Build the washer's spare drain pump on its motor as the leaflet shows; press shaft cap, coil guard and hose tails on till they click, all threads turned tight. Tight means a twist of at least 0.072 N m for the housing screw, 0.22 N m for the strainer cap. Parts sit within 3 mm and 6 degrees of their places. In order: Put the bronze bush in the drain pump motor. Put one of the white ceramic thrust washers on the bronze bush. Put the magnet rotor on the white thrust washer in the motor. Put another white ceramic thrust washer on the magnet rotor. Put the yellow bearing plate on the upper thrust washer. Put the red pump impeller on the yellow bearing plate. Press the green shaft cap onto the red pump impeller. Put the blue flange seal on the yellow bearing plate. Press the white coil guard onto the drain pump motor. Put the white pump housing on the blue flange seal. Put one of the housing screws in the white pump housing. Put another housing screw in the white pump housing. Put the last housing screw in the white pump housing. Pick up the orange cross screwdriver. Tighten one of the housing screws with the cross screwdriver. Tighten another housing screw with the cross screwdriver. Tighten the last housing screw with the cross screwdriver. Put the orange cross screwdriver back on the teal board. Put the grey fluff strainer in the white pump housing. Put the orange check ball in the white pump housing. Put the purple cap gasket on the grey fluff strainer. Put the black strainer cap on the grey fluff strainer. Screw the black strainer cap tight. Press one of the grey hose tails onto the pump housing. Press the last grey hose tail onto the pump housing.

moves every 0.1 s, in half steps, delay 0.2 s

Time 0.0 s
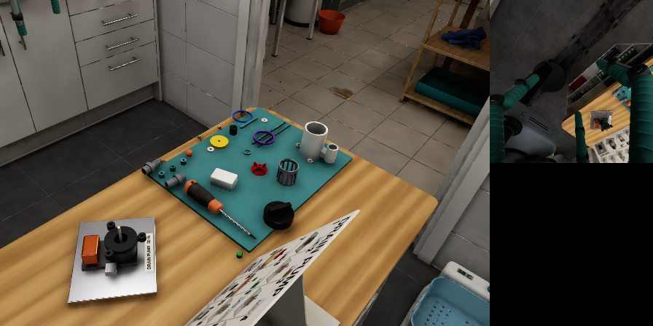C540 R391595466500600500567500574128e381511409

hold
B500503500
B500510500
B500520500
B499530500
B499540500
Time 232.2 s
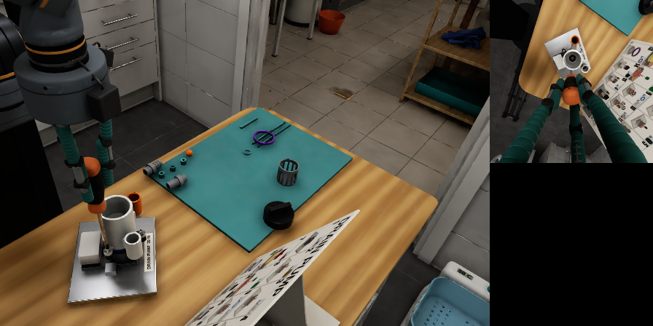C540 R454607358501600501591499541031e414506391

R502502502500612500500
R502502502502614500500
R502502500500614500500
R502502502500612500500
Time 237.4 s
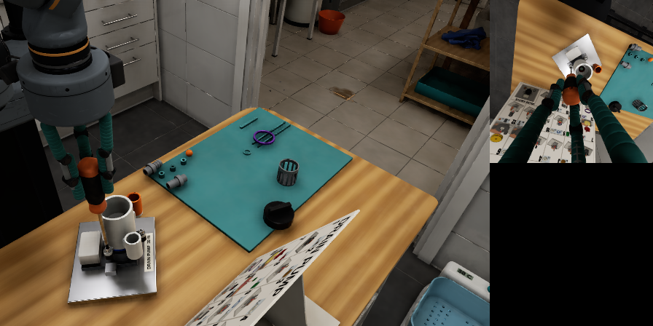C540 R454607357500600502473498596031e410506384

R496502500500614500500
R498502500502614500500
R500502502502614502500
R500502502500614502500
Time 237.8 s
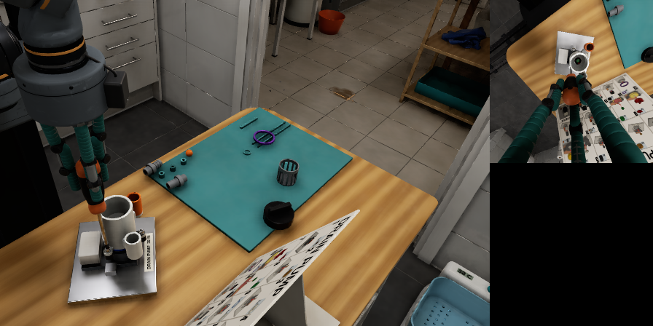C540 R453607357502600502557498582031e412506388

R498502504500614502500
R498502502500614500500
R500502502502614500500
R500502502502614502500
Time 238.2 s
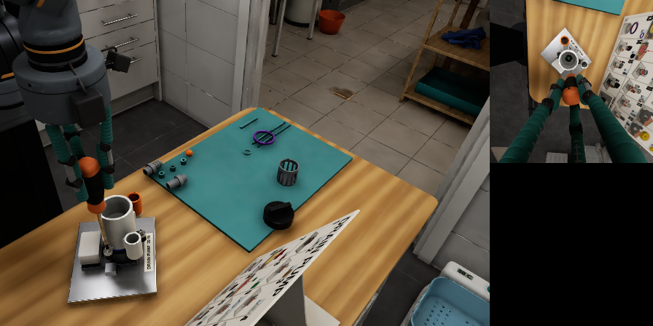C540 R453607358502600500600498509031e414506393

R502502502502614502500
R500502502500614500500
R500502502500614500500
R502502502502614500500
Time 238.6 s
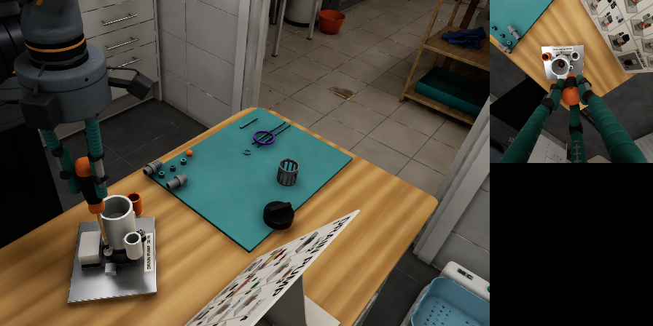C540 R453607358502600499571498429031e417506397

R504502500502614502500
R504502502502614502500
R502502502500606500500
R500502502500566500500
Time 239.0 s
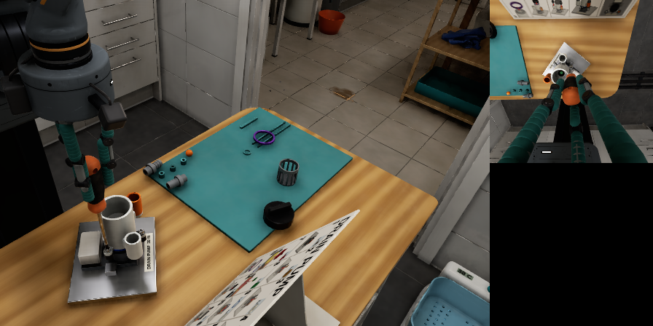C540 R454607358500600498490498400031e421506400

hold
hold
hold
R500494500
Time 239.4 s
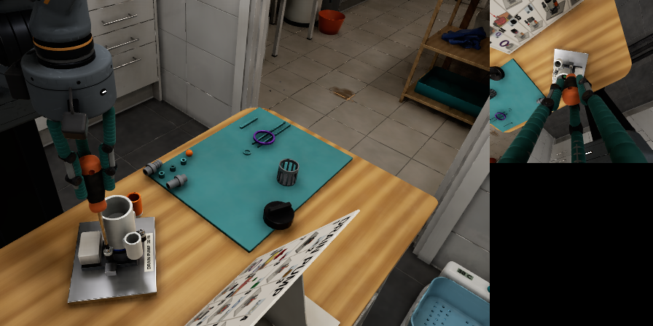C540 R454607358499600498452498412031e424506402

R500488500500492500500
R500488500500452500500
R500494500500408500500
R498500500500390500500
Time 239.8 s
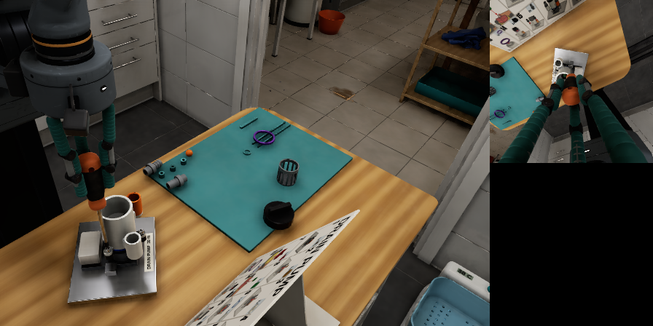C540 R454606358499600498459498409031e423506402

R498500498500388500500
R498498498500386500500
R498500500502386500500
R500500500502386498500
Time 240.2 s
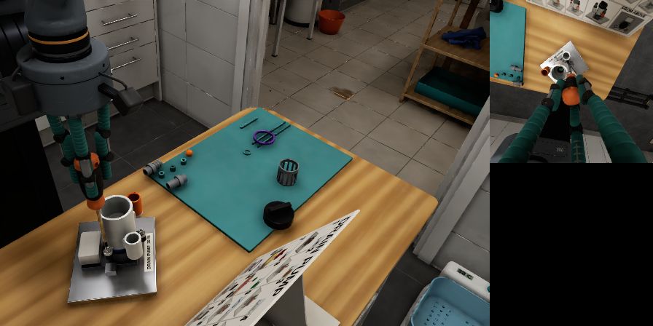C540 R454606358500600498540498408031e420506401

R500500498502386498500
R500500498500388500500
R500500498500388500500
R500498498500386498500
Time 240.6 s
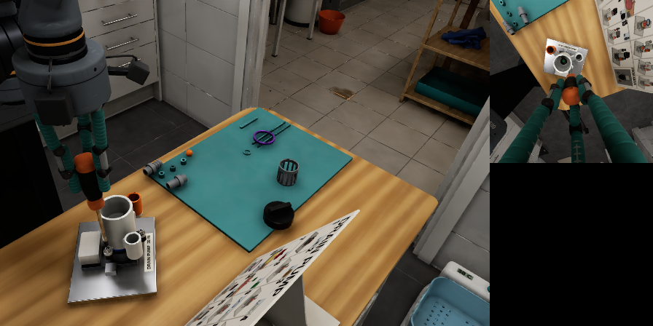C540 R453606358502600500596498471031e416506397

R500498498502388498500
R500500498502388500500
R502500500500388500500
R502500500500386500500
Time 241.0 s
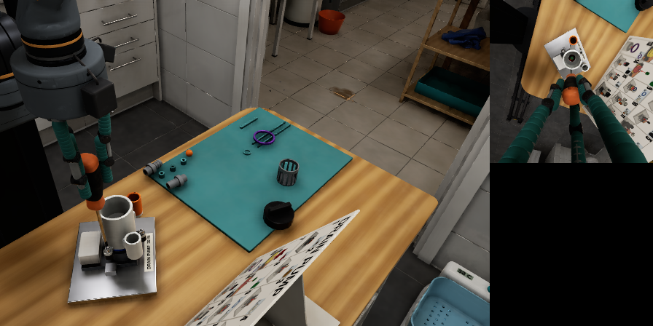C540 R453606358501600501584498554031e413506392

R500500500500386500500
R500500500500388500500
R502500500500388498500
R502500500502386498500
